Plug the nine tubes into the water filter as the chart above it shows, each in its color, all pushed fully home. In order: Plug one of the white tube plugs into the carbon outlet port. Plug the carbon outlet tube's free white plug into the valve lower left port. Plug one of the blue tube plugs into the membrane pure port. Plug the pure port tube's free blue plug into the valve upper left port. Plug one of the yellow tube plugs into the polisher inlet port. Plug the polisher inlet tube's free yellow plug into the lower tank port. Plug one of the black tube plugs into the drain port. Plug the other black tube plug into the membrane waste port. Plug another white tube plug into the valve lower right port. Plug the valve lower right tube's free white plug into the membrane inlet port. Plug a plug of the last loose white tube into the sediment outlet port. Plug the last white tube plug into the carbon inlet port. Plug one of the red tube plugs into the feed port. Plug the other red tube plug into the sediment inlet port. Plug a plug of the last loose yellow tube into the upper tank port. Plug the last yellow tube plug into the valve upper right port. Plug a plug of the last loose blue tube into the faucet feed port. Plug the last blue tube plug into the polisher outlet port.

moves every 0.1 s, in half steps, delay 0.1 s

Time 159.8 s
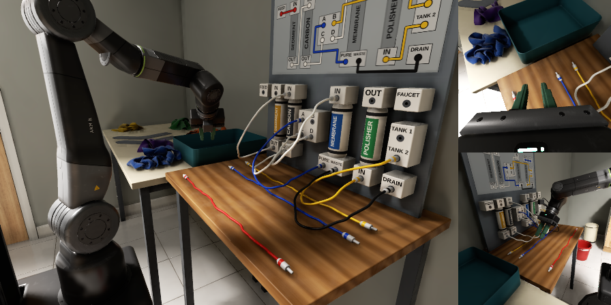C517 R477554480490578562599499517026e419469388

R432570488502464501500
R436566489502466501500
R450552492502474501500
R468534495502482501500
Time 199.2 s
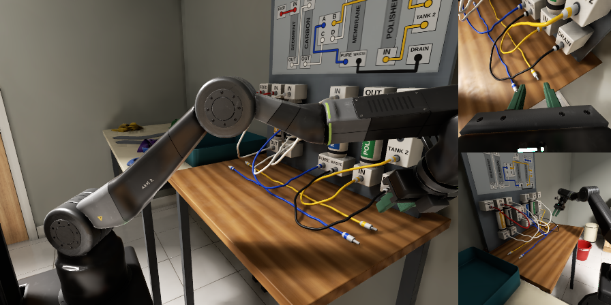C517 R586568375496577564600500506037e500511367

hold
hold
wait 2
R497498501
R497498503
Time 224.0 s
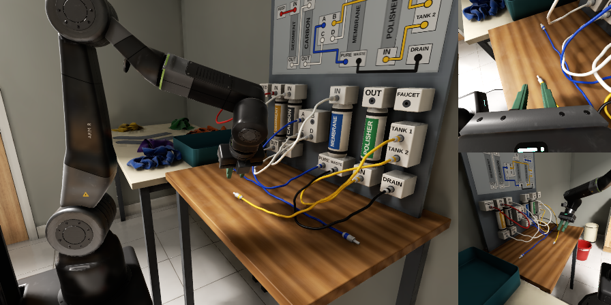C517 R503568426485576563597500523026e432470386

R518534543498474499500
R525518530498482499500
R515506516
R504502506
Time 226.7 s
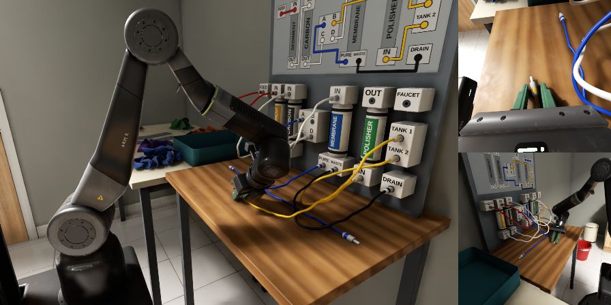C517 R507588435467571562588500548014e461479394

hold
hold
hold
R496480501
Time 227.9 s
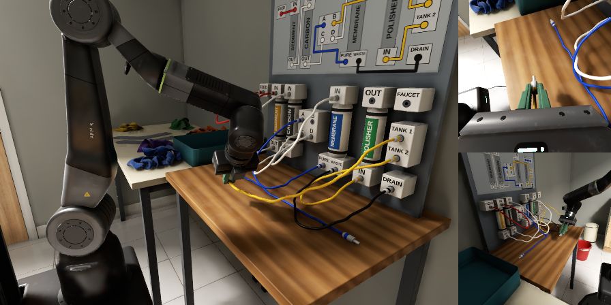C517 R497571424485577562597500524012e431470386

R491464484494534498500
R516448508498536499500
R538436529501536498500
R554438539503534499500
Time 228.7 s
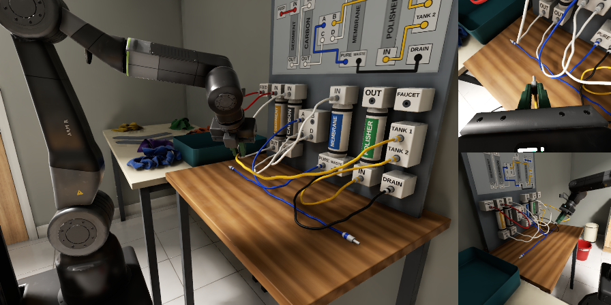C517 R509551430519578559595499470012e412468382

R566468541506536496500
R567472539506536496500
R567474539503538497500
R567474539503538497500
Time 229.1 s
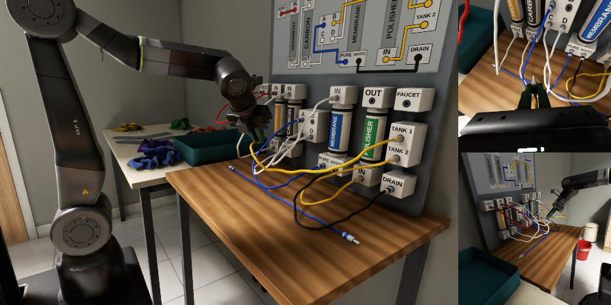C517 R524543439537575555584499445012e417468384

R566474541504536495500
R568474542506536496500
R570476541506536496500
R574482542503530497500
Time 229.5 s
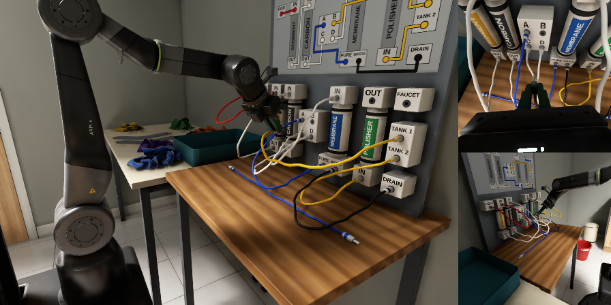C517 R539538449552573544565499424012e425469390

R573486544503524497500
R567496537503514497500
R557502531
R543502522500502500500
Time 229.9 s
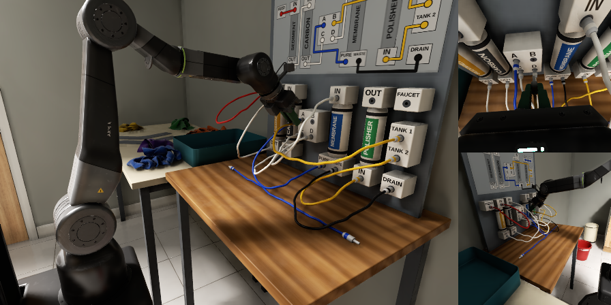C517 R555535458561571535551500414012e438472399

R529500515
R514498507
hold
R498498499
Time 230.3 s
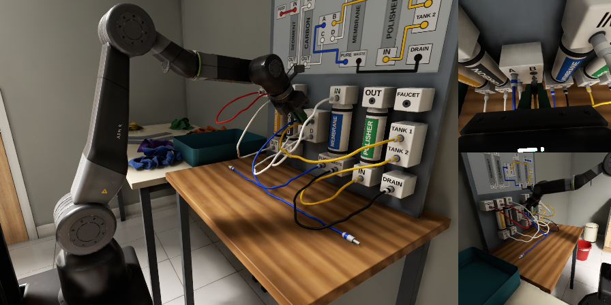C517 R562536462561571535550500413012e444474404

hold
hold
R505498504
R510498508
R514500509
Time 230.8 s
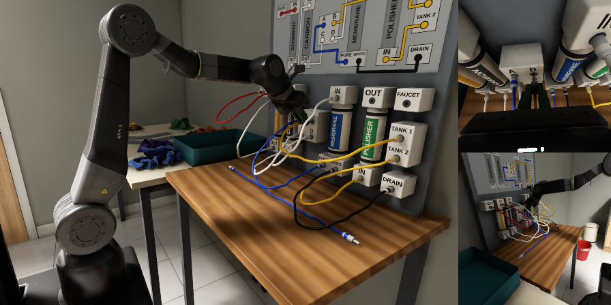C517 R563536463561571535550500413012e445475404

R514498507
R511498506
hold
hold
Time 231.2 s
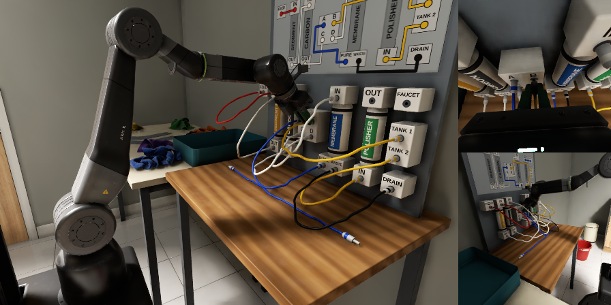C517 R565536464561572534550500413012e448476406

R512500509503500497500
R521502512504500495500
R530504517
R534504519502500494500
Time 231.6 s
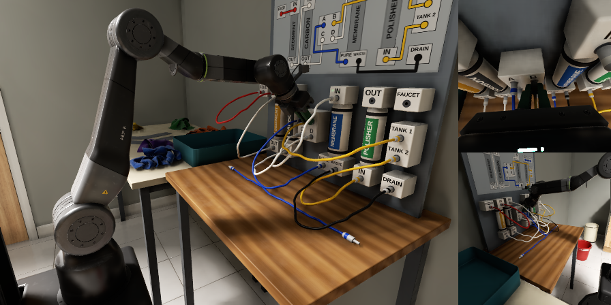C517 R567536465561571535550500413012e448476406

R534506519
R534506519
R521504512
R511502506504500495500
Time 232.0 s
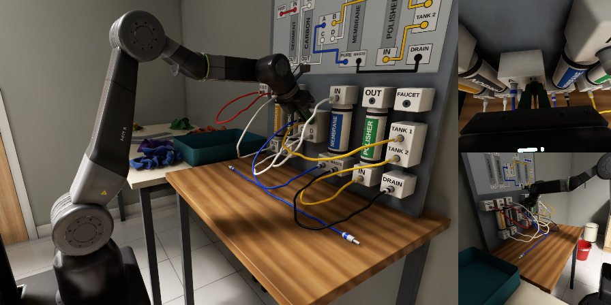C517 R567536465561572534550500413012e450477408

R501500503501500496500
R496500499501500498500
R496500499
hold
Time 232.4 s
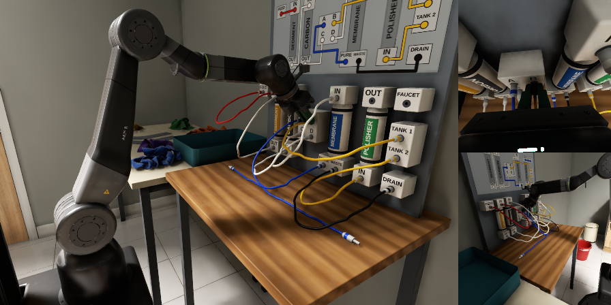C517 R567536465561571535550500413012e449476406

hold
R496500499500500500514
hold
hold
hold
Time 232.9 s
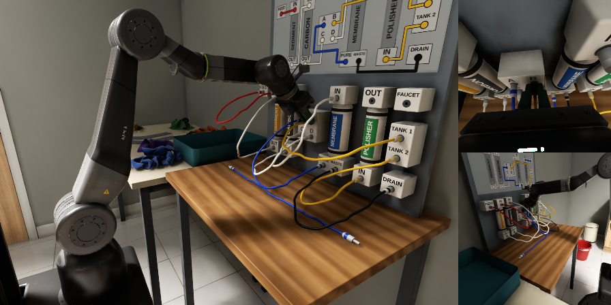C517 R567536465562571535550500413012e448476406

hold
hold
R491490495
R480478486
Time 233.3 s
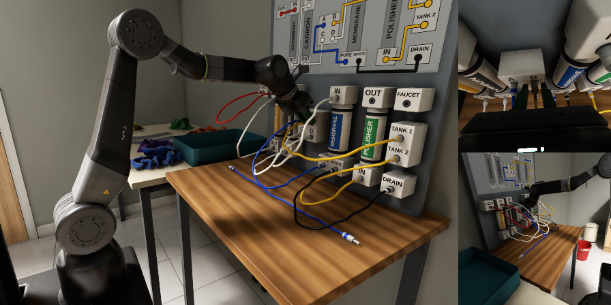C517 R566536465561571535550500413026e448476406

R468460471499496502500
R463442455496490505500
R468430441495484509511
R477428434492482510500
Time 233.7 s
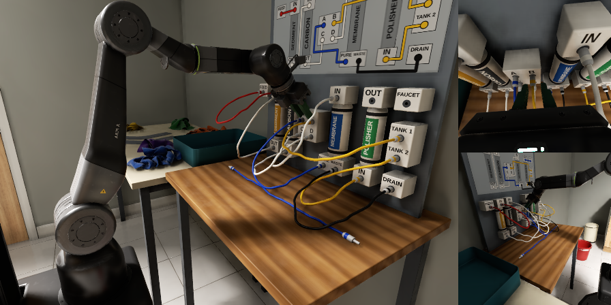C517 R561528459559572536553500415026e442473401

R484432428492480510500
R486440421492476510500
R488458410493474508500
R490480405496474505500
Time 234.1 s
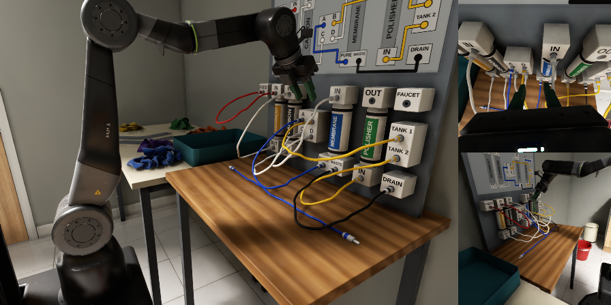C517 R557513443547578540566499425037e440472395

R495498402499474504500
R498514401497474503500
R499526404497476501500
R500534406499478502500
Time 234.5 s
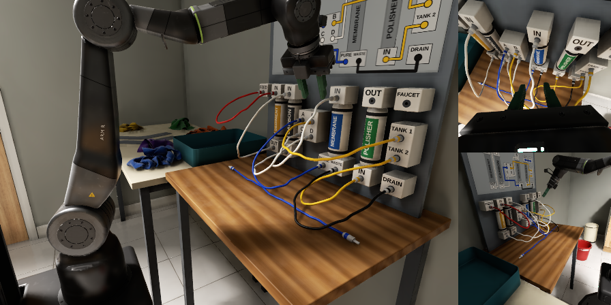C517 R556512421536581547580500439037e442472389

R501540409500478500500
R503546411500476500500
R506550415500476500500
R509554418501476498500
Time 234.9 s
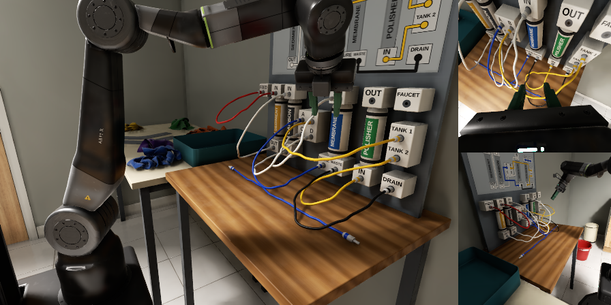C517 R557521401527581553589500455037e448474383

R511560423501476498500
R513564428502474501500
R516570433502474501500
R518574439503474499500
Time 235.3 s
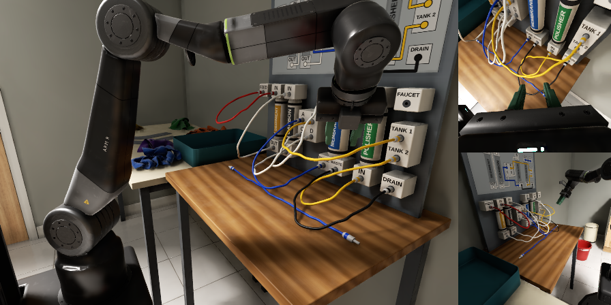C517 R560534383516580558596500473037e461479376

R520576446503474499500
R524580451503474499500
R527582456503474499500
R526584463503474499500
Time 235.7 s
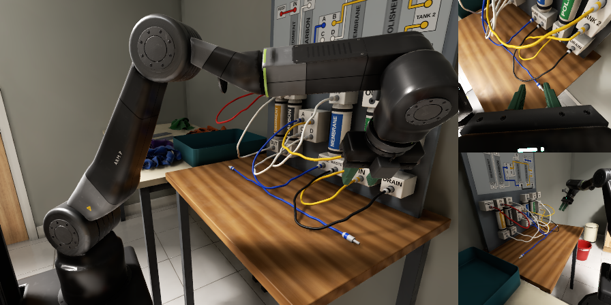C517 R565552371504578562600500493037e476489368

R524574470503478499500
R518556479502484501500
R509532488500490500500
R501510496
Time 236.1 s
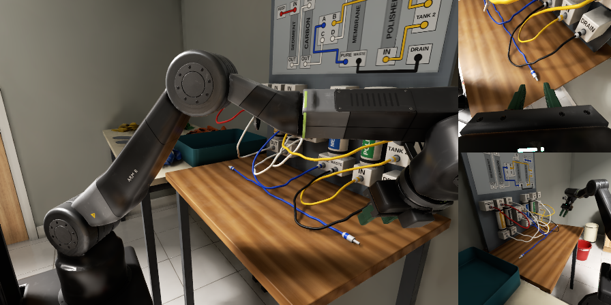C517 R571568364493577564600500510037e490501363

hold
hold
hold
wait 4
R497516509
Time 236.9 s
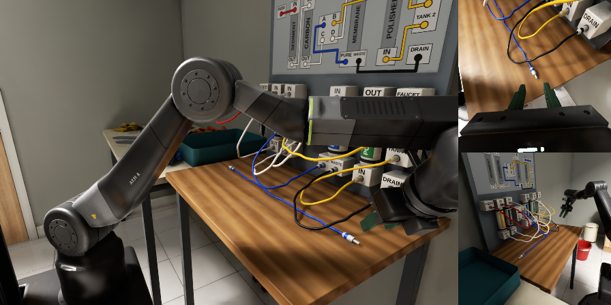C517 R571570363493577564599500511037e491503362

R496538518
R496558528
R493568538
R492556546
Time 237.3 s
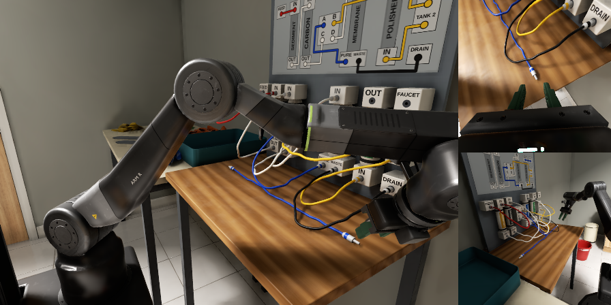C517 R571578367493577564599500511037e492503364

R492536552
R492520550
R492510544
R495504526
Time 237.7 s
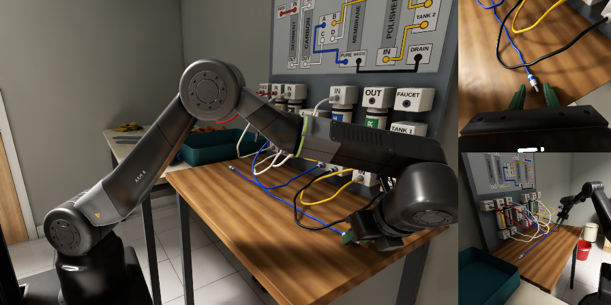C517 R569587377493577564599500512037e493503368

R497502509
hold
R498500499
R498498499500500500471
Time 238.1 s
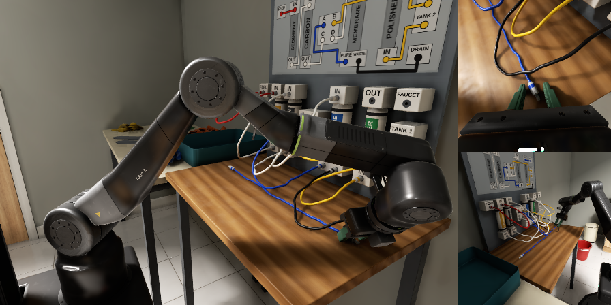C517 R569588381493577564599500511037e493502370

hold
hold
hold
hold
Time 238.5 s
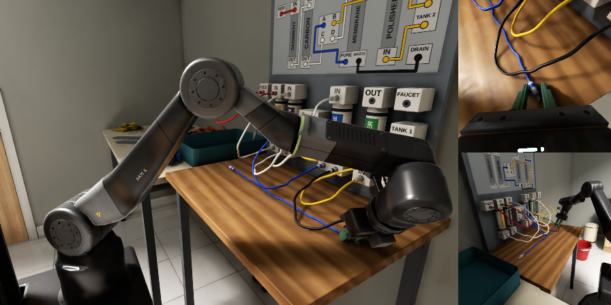C517 R569588381493577564599500511017e493502370

hold
R499500502
hold
R497500501501500498504
hold
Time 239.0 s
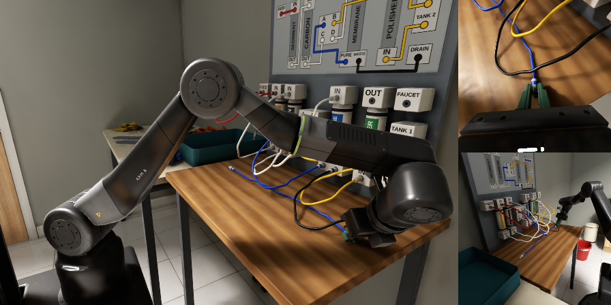C517 R569588381492577564599500512013e493502370

R497500501500500500500
hold
hold
hold
R494498483
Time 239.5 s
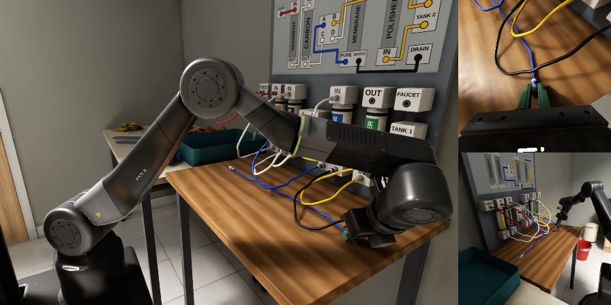C517 R569588381493576564599500512013e493502370

R488496464
R472492447
R456490441500502500500
R438494443
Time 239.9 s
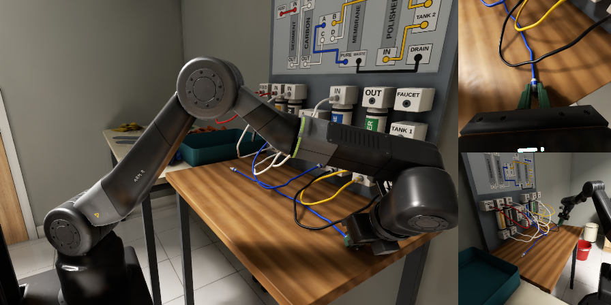C517 R566588373493576564599500512013e491502366

R423496448500504500500
R417498455
R415498458498502499500
R420498469497502501500
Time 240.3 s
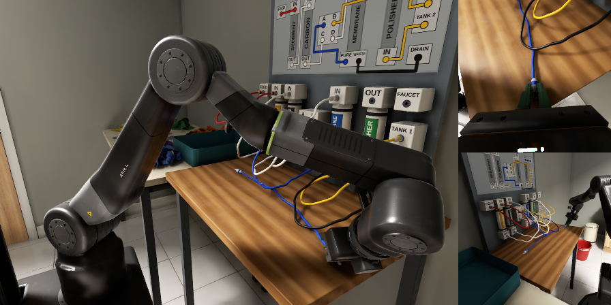C517 R551587362495576565600500509013e482494361

R425500479499502502500
R429502489
R435502497500500500500
R444502503
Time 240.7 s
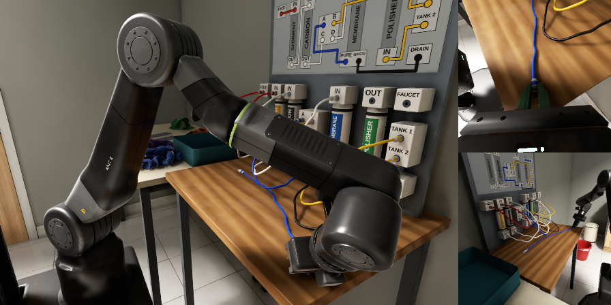C517 R534587356496576564600500507013e472488359

R456502503500500500515
R476500502
hold
hold
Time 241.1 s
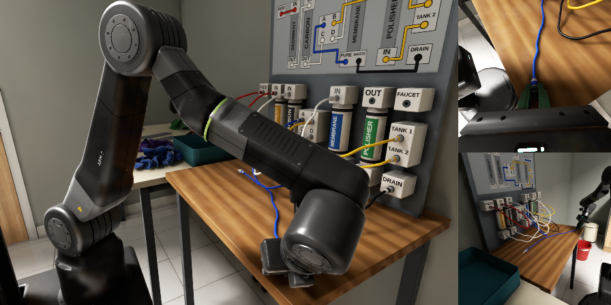C517 R525588356496576564600500507013e467484360

hold
hold
R499498502
R499488502
R497474501
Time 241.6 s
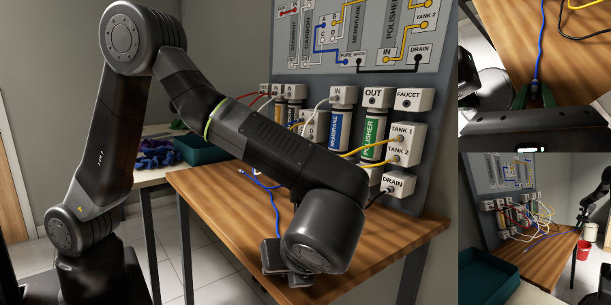C517 R525588357496576564600500507028e467484360

R498458499
R500448500
R499454502
R497468501
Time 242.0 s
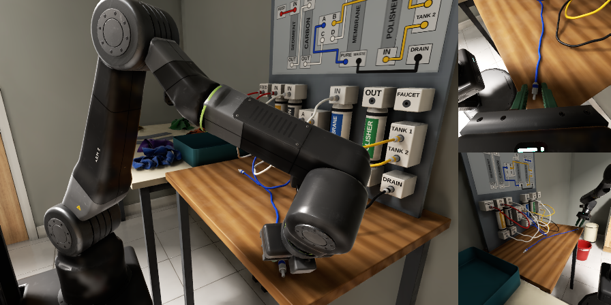C517 R525580356496577564600500507028e463482362

R497484501
hold
hold
hold
hold
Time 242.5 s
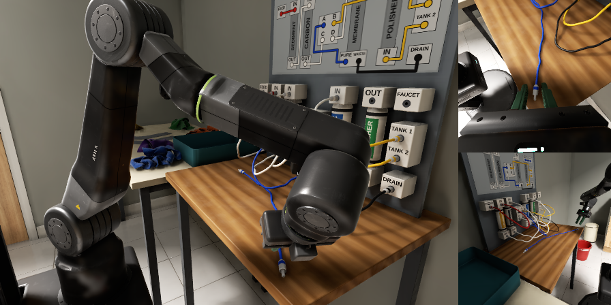C517 R525576357496576564600500507028e461481363

hold
R500500500
hold
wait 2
R501496503497506501500
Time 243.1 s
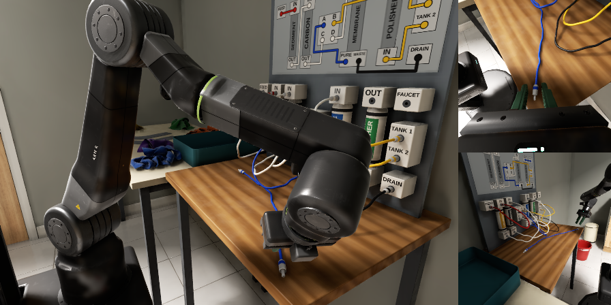C517 R525576356496576564600500507028e461481363

R503492503495514502500
R504488506493524502500
R506486507491532501500
R507486505489534502500
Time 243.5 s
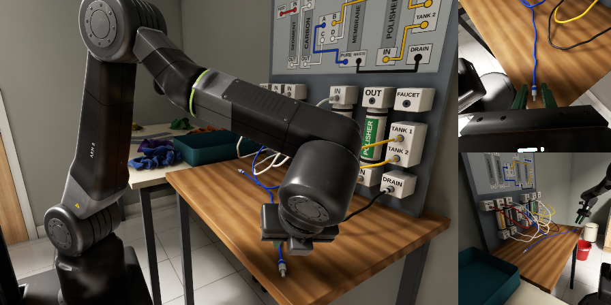C517 R526574357503579561600501493028e458479364

R507486505489534502500
R507488505490536503500
R507488505492536504500
R506490502494536504500
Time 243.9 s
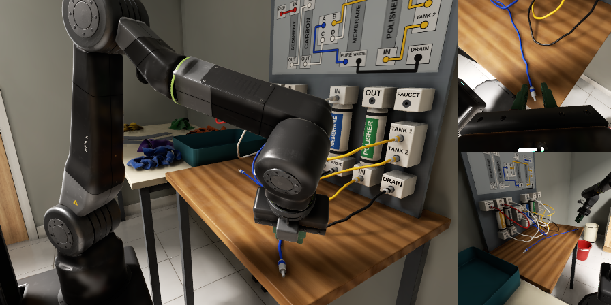C517 R528572358517584552594502466028e450475369

R506490502494536504500
R506490502494534504500
R503492503494534504500
R504492501495536502500
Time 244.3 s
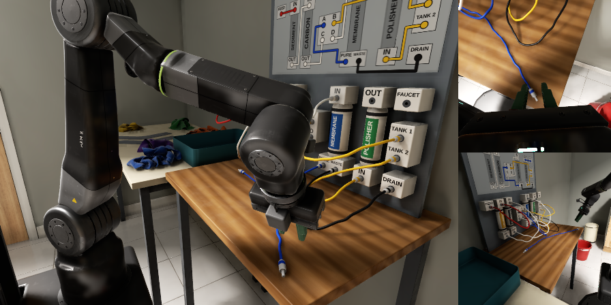C517 R530570358527586543581503442028e444473373

R504494501495536502500
R504494501497536503500
R502494501497536503500
R503494499497536503500
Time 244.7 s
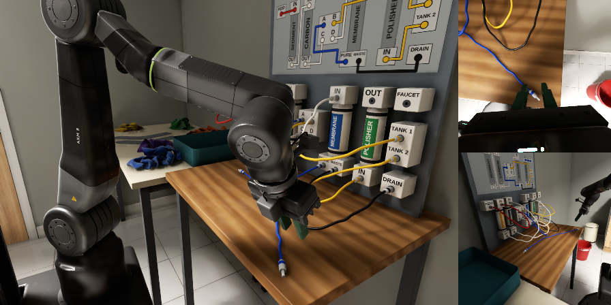C517 R531568358535588531562503422028e438471376

R501496498497536503500
R500496500497536503500
R500496500499536504500
R503498499499536502500
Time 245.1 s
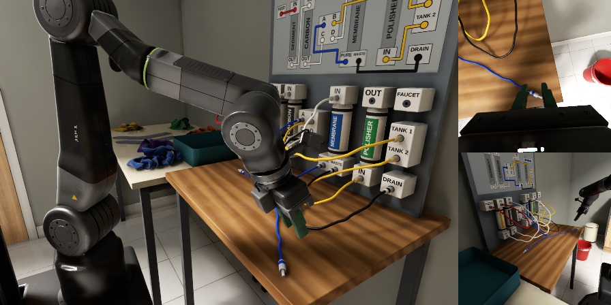C517 R531568358540590519538502408028e433470379

R501498498499536502500
R498498499499536502500
R500498500499536502500
R499500497499538502500
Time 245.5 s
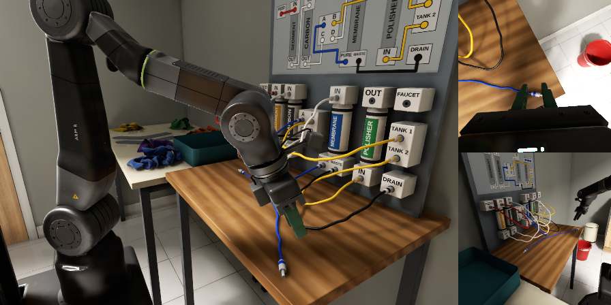C517 R531567357542591507511502401028e431470381

R499500497499538502500
R499500497499536502500
R498500499497536501500
R498500499498536499500
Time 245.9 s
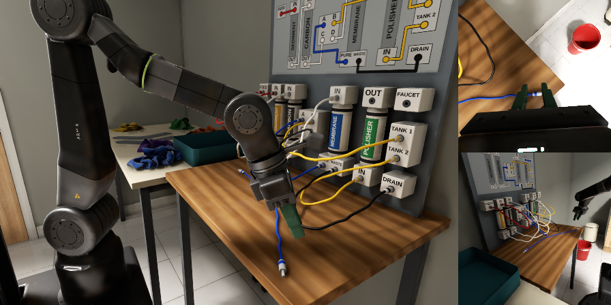C517 R532568357540591494483502402028e430469382

R496500499498536499500
R496502499498538499500
R496502499496538499500
R496502499496536499500
